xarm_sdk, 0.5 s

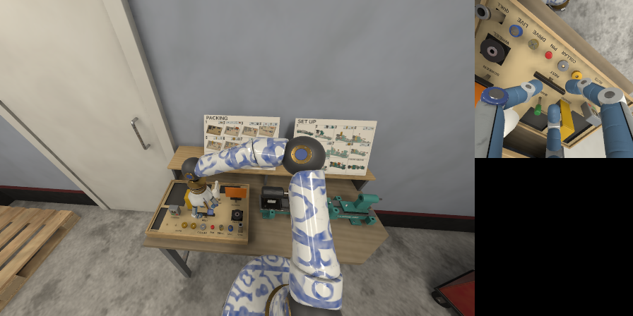R 368 322 196, 0 0 -100, -12 99 0, 35, tips 0 -25 147, 22 13 147, -22 13 147. Base. Head 4 42. Camera 23 157 812, 74 5 -67, 7 -100 0
arm.set_servo_cartesian([367.7, 322.3, 195.6, 179.8, 0.1, -173.1])
arm.set_gripper_position(209)
arm.move_thumb(0.0, -25.3, 146.9)
arm.move_index(22.1, 13.0, 146.6)
arm.move_middle(-22.0, 12.7, 146.8)
base.move(0.0, 0.0, 0.0)
head.move(3.9, 42.0)

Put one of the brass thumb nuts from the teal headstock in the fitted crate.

arm.set_servo_cartesian([406.1, 225.6, 216.1, 180.3, -0.1, -210.5])
arm.set_gripper_position(215)
arm.move_thumb(0.0, -26.4, 146.8)
arm.move_index(21.9, 13.0, 146.6)
arm.move_middle(-23.1, 12.8, 146.8)
